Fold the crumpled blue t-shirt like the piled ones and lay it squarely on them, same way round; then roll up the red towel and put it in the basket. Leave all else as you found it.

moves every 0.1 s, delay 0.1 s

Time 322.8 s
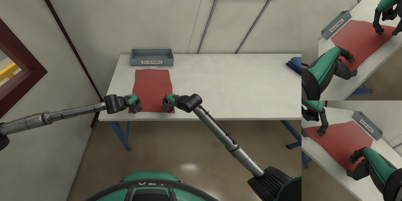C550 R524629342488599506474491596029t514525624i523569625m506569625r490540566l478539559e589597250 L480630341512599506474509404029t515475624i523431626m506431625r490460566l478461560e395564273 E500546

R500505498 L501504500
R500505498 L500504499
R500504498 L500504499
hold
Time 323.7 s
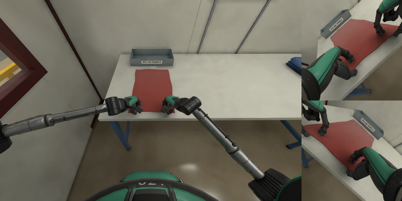C550 R524632341488599506474491596029t514525624i523569625m506569625r490540566l478539559e588598249 L481632341513599506475509404029t515475624i523431626m506431625r490460566l478461560e396566273 E500546

R500502500 L500503500
R500503500 L501503500
hold
Rt501499500m501500500
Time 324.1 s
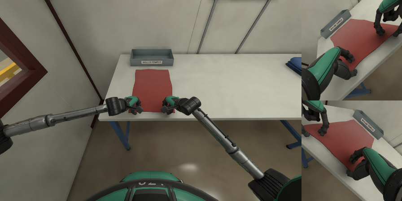C550 R524633342488599506474491596029t514525624i523569625m506569625r490540566l478539559e588598249 L481633341513599506475509404029t514475624i523431626m506431625r490460566l478461560e396566273 E500546

Rt501499501
hold
R500502500 Lt501500501
hold
Lt502500501
Rm499500500 L500503500t502500500m500499500
Rt501498500
L500503500
Rt501505500i500496500m500495500 Lt501494500i500506500m500504500
R500502501500501500500 Lt501495500
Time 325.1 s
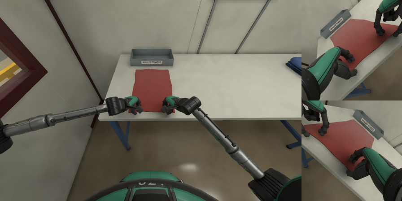C550 R524633342488599506474491596029t515525624i523569625m506569625r490540566l478539559e588598249 L481632341513599506475509404029t515475624i523431626m506431625r490460566l478461560e396566273 E500546

Rt500505500i500496500m500495500 L500502501t500494500i500506500m500505500
Rt500505500i500496500m500495500 Lt500495500i500506500m500505500
R500502500t500505500i500496500m500495500 Lt500495500i500506500m500505500
Rt500505500i500496500m500495500 L500502500t500495500i500507500m500505500
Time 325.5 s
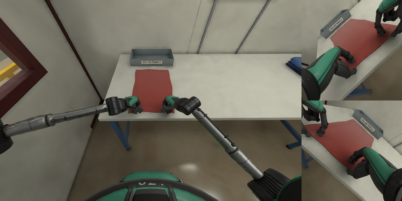C550 R524633342488599506474491596019t515530625i524564625m506564625r490540566l478539559e588598249 L481633341513599506475509404017t515470625i523438626m506436625r490460566l478461560e396566273 E500546

Rt500505500i500496500m500495500 Lt500494499i500507499m500505500
R500503500t500505500i500496500m500495500 L500503499t500493499i500507499m500505500
Rt500505500i500496500m500494500 Li500507499m500501499
Rt500505500i500496500m500497500 Lt499496499
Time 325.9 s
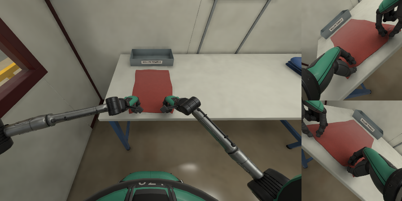C550 R524633342487599506474491596008t515536625i524559625m506559626r490540566l478539559e588598249 L481632342513599506475509404009t516466625i524446626m507439626r490460566l478461560e396566273 E500546

R501503499t499506499i500495500m500500499 Lt499500499i500505499
Rt499508499i500495500 Lt500492497i499503498m499505498l501500499
Ri500494500 Lt502475490i497510495m499513495r500500497l501500498
R501502500t500503499i500493499m499500500 Lt505462480i495516491m498519491l501500497
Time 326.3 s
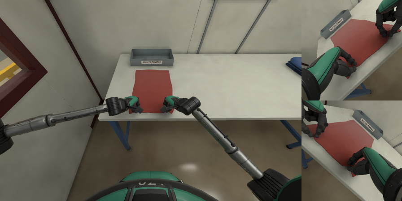C550 R524633342487599506474491596003t515539625i524555626m507559625r490540566l478539559e588598249 L481633341513599506475509404003t516464624i524451625m507439625r490460566l479461560e396566273 E500546

Rt500504498i499493498 Lt506464478i495517491m499518491r500500497
Rt501521492i497489496m499492497r500500499l500500499 L500502500t506470481r500500497l501500497
Rt504537482i494483492m499485493r500500497l501500497 L500502500t507475483i495517491m502511494r500500497
Rt506547472i493478488m499479489 L500502500t507476484r500500497l500500498
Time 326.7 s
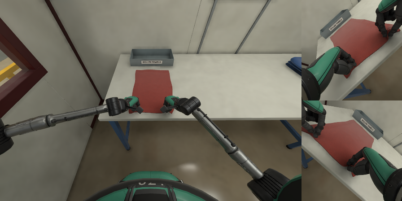C550 R524633342487599506474491596002t516538625i525552626m506559625r490540566l478539559e588598249 L481633341513599506475509404000t514447618i522453624m502450621r490460562l479461556e396566273 E500546

R500500500500500500500r500500497l501501497 L500500500t501511507i501500501m503495505r500500505l499500504
Rr500500497l501500498 Lm502496505
Rm499482490l500500498 Lt500509506m501498504l500500504
Ri494477488r500500497l500500498 Lt499505503m501501502
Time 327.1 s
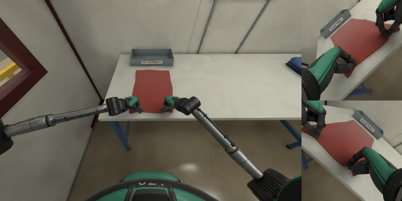C550 R524632342487599506474491596000t514543624i524552626m506557624r490540562l479540556e588598249 L481633341513599506475509404000t516448621i525450626m505450623r490460565l478461558e396566273 E500546

Rl500500498 Lm501502502
Rr500501497l500501498 Lt499510502i499497499m501495501
Rl500501498 L501501499t499517502i498490499m501488501
L501500499t499522502i497482498m500480501
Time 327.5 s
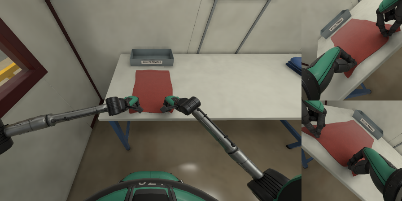C550 R524632342487599506474491596000t514543624i523552626m505557624r490540559l479540553e588598249 L481633341513599506475509404000t516449622i525449626m506451624r490460566l479461560e396566273 E500546

Rr500501499l500501499 L500499500t499528503i497479497m500473501
Rl500501499 L500497501t499524503i499484500m500474500
Rr499501499 L500497501i501494502m500482499
Rr499501499 L501497501t500505500i501500502m500498500
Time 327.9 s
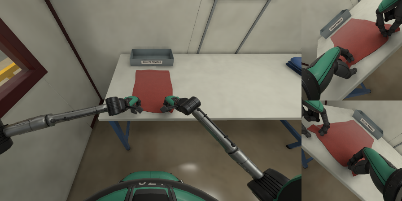C550 R524632342487599506474491596000t514543624i523552626m505557624r490541557l478541551e588598249 L481632341513599506475509404032t515474624i522428623m506424624r490460566l479461560e396566273 E500546

L500497500t500501500i501503501m500508502
Rr500501499 L500497500m500510501
L500498500
L500498500m500503500
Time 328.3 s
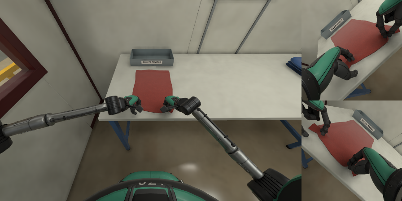C550 R524632342487599506474491596000t514543624i523552626m505557624r490542556l478542551e588598249 L481631341513599506475509404036t515478625i524428625m506426625r490460566l479461560e396565273 E500546

Rr500501500 L500498500500501501500
L500498500
L500499498500500500500
L499499498
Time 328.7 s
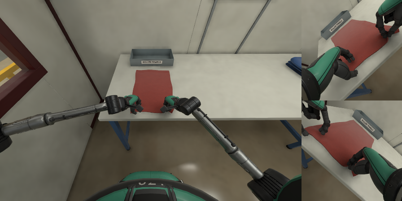C550 R524632342487599506474491596000t514543624i523552626m505557624r490543556l478542551e588598249 L481630341512599506474509404034t515478625i524429625m506429625r490460566l479461560e396565273 E500546

hold
hold
hold
L500501500
L500502501499500500500
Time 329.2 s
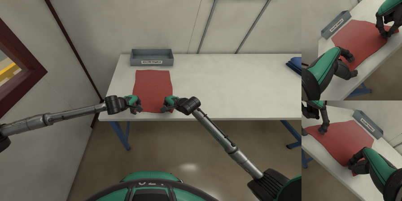C550 R524632342487599506474491596000t514543624i523552626m505557624r490543556l478542551e588598249 L481630341512599506474509404034t515478625i524429625m506429625r490460566l479461560e396565273 E500546

L500504502
L500504503
L500504502499500501500
L500503502
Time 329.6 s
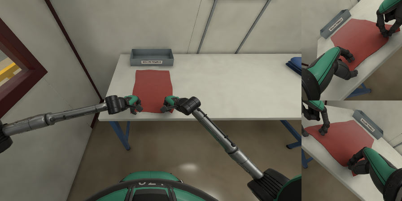C550 R524632342487599506474491596000t514543624i523552626m505557624r490543556l478542551e588598249 L480632341512599505474508404034t515478625i524429625m506429625r490460566l479461560e396565273 E500546

hold
L500501501
hold
L500500500
hold
L500501500m500499500
L500502500
L500503500
hold
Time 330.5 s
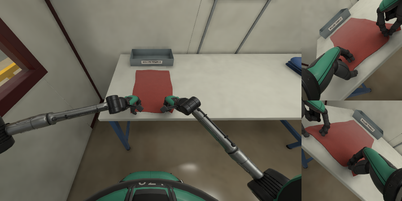C550 R524632342487599506474491596000t514543624i523552626m505557624r490543556l478542551e588598249 L481633342512599504474507404034t515478625i524429625m506429625r490460566l479461560e397566274 E500546

hold
hold
L500503500
hold
Lm500499501
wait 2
Lt500496500i500504500m500503500
L500503499501500499500t500495500i500505500m500505500
L499503498t500494500i500505500m500505500
L499504497502500499500t501494500i500505500m500505500
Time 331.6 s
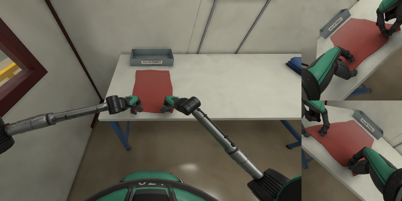C550 R524632342487599506474491596000t514543624i523552626m505557624r490543556l478542551e588598249 L481632342512599505474508404029t515476625i524433625m506432625r490460566l479461560e397566274 E500546

L499504497503500499500t500494500i500505500m500505500
L499504496503500499500t500494500i500505500m500505500
L499504496503500499500t500494500i500506500m500506500
L499504496504500499500t500494500i500506500m500506500
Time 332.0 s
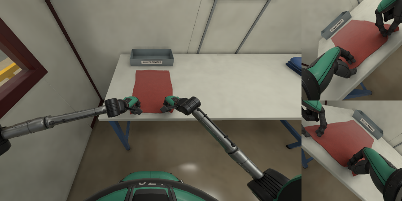C550 R524632342487599506474491596000t514543624i523552626m505557624r490543556l478542551e588598249 L480632341513599509474512404017t515470625i524439626m506437626r490460566l479461560e396566272 E500546

L499504496504500499500t500494500i500506500m500507500
L499504497505500498500t500493499i500506499m500507499
L499504497505500498500t500493500i500506500m500507499
L499504497504500499500t500494500i500505500m500507499
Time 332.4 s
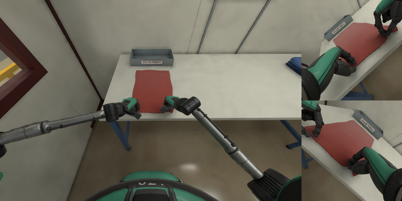C550 R524632342487599506474491596000t514543624i523552626m505557624r490543556l478542551e588598249 L480632339516598515475519405004t515464625i524446625m506443626r490460566l479461560e394568269 E500546

L499504498503500500500t500495500i500506499m500502499
Lt499493499
Lt499494499
Lt499494499i499503499
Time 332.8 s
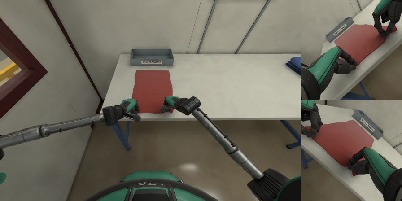C550 R524632342487599506474491596000t514543624i523552626m505557624r490543556l478542551e588598249 L480633339516597519475523406000t516458625i525450626m507444626r490460566l479461560e393569267 E500546

Lt500490496i497505498m499506497r500500499
Lt503474487i495513494m499514493r500500497l500499498
Lt505461476i492520490m498521488l501500497
Lt507462475i492520489m498522487r500500497l501500497
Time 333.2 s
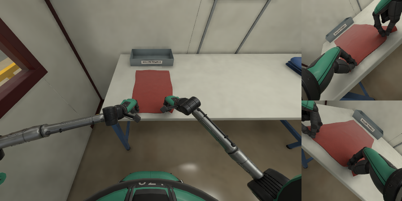C550 R524632342487599506474491596000t514543624i523552626m505557624r490543556l478542551e588598249 L480633339516597519475523406000t514451622i525454624m507446625r490460564l479461558e393569267 E500546

Li492516491m497521488r500500497l501499497
Lt507468478i493516491l501500498
Lr500500497l500500498
Ll500500498
Lr499500497l500500498
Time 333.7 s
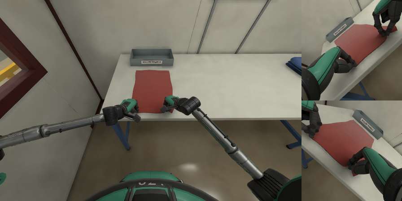C550 R524632342487599506474491596000t514543624i523552626m505557624r490543556l478542551e588598249 L480633339516597519475523406000t515448621i523456624m506447625r491460561l479461555e393569267 E500546

Lt506469479
L499500500498499500500t504482489i497507497m499510494r499500500
L499498501t501514502i502486502m500488500r500500503l500500503
L500496501497499501500t501535504i501464502m501471501r500500507
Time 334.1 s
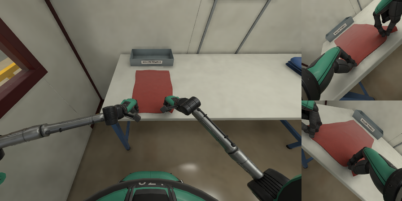C550 R524632342487599506474491596000t514543624i523552626m505557624r490543556l478542551e588598249 L480632339516597518475521405000t514448621i524454624m505446624r490460559l479460553e393569267 E500546

L500494501497500501500t501544504i500462501m501473501r500499505
L501494500496500501500t501537502i499473500m500480500r500499504l500500502
L500496501496500501500t500516500i499489499r500500502
L501498502496500501500m500496500l500500502
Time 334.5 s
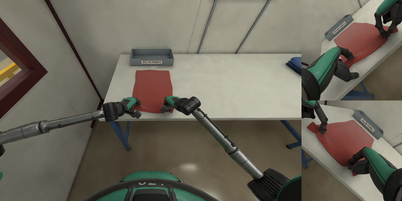C550 R524632342487599506474491596000t514543624i523552626m505557624r490543556l478542551e588598249 L480630339514598513475516404058t515491625i524417626m506417625r490460565l478461557e393567269 E500546

L501499503496500501500
L501499502496500501500l501500502
L500500502496500501500
L500500502496500501500
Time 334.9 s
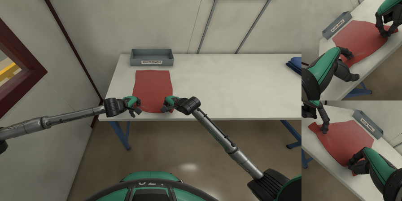C550 R524632342487599506474491596000t514543624i523552626m505557624r490543556l478542551e588598249 L480630339513599507475510404063t515492625i524414625m506415625r490460566l479461559e394566271 E500546

L501500502496500501500
L501500502496500501500
L500500502496500501500
L500500502497500501500
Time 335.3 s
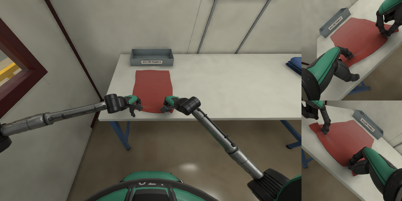C550 R524632342487599506474491596000t514543624i523552626m505557624r490543556l478542551e588598249 L480630340512599501475504403063t515492625i524414625m506415625r490460566l479461559e396565273 E500546

L500500502497500501500
L500500502496500501500
L501500502496500501500
L500500502496500501500
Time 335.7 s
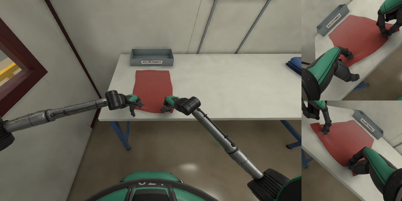C550 R524632342487599506474491596000t514543624i523552626m505557624r490543556l478542551e588598249 L480630341510599496475499403063t515492625i524414625m506415625r490460566l479461559e397564275 E500546

L500502501497500501500
L500504501498500501500
L500506500
L500504500
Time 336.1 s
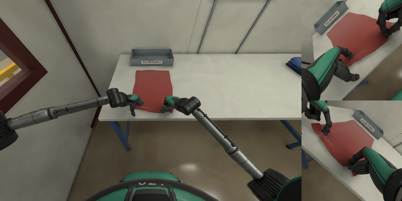C550 R524632342487599506474491596000t514543624i523552626m505557624r490543556l478542551e588598249 L480631341509599492475495403063t515492625i524414625m506415625r490460566l479461559e398564276 E500546

hold
Lm500499501
hold
hold
hold
Lm500498501
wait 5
Lm499498501
hold
hold
R500500499 L499503498m500497501
R500499497 L499503496
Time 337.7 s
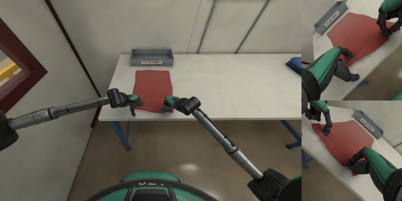C550 R524632342487599506474491596000t514543624i523552626m505557624r490543556l478542551e588598249 L480631341509599493475495403063t515492625i524414625m506415625r490460566l479461559e398565277 E500546

R500498495 L500504494
R500498493 L500504492m500499501
R500498492 L500504490m500501501
R500499491 L500504488
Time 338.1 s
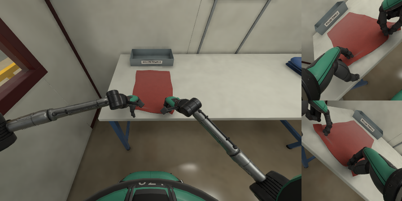C550 R524632339487599506474491596000t514543624i523552626m505557624r490543556l478542551e589598247 L480631339509599494475496403065t515492625i524414625m506411626r490460566l479461559e398565275 E500546

R500500491 L499504488m500503501
R500500491 L499504488m500504501
R500500490 L499504487m500505501
R500499490 L500504487m500506500
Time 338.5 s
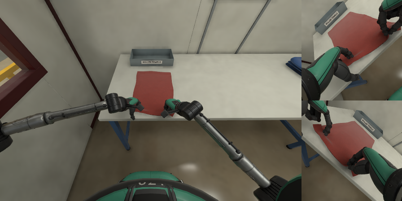C550 R524632335487599506474491596000t514543624i523552626m505557624r490543556l478542551e590598244 L480631335509599494475496403065t515492625i524414625m506411626r490460566l479461559e396565274 E500546

R500500491 L500504488
R499500491 L499504488m499505500
R499500491 L499504488
R500500491 L500504487
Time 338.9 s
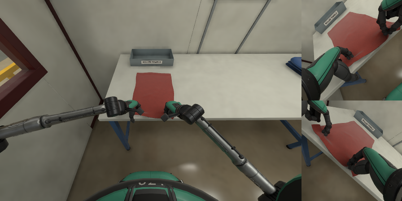C550 R524632331487599506474491596000t514543624i523552626m505557624r490543556l478542551e591598241 L480631330509599494475496403063t515492625i524414625m506414625r490460566l479461559e395565272 E500546

R500500491 L499504487
R500500491 L499503488m500503500
R500500491 L499503489
R500500493 L500504490
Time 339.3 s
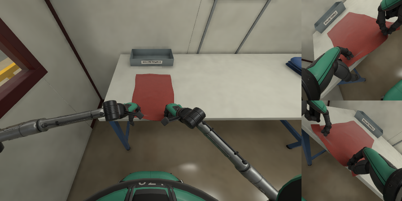C550 R524632327487599506474491596000t514543624i523552626m505557624r490543556l478542551e592598238 L480631326509599494475496403063t515492625i524414625m506415625r490460566l479461559e393565270 E500546

R500500495 L500503492
R500500496 L500503494
hold
L499503497m501501501
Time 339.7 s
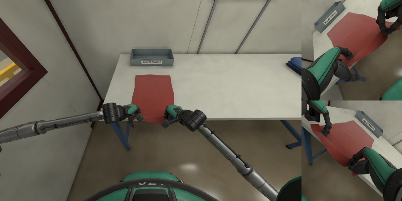C550 R524632325487599506474491596000t514543624i523552626m505557624r490543556l478542551e593597236 L480631324509599493475496403062t515492625i524414625m506416625r490460566l479461559e393566269 E500546

hold
hold
L500499498500500500500
L500496497502500499500m500501501
L500495498504500499500
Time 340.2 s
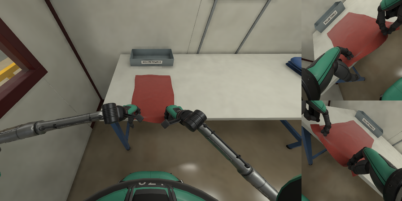C550 R524632325487599506474491596000t514543624i523552626m505557624r490543556l478542551e593597236 L480631323509599494475496403063t515492625i524414625m507415626r490460566l479461559e392565268 E500546

L500496498506501498500m499500500
L500498497507501498500
L500500497508500498500m500499499e495500493
L500501497509500498500
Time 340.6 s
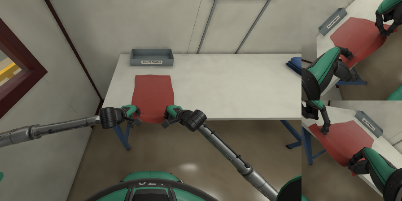C550 R524632325487599506474491596000t514543624i523552626m505557624r490543556l478542551e593597236 L480630323511599502474505403062t515492625i524414625m506416626r490460566l479461559e391566265 E500546

L500502497509500497500
L500502497509500497500m500499500
L500501497509500498500
L500502497509500498500
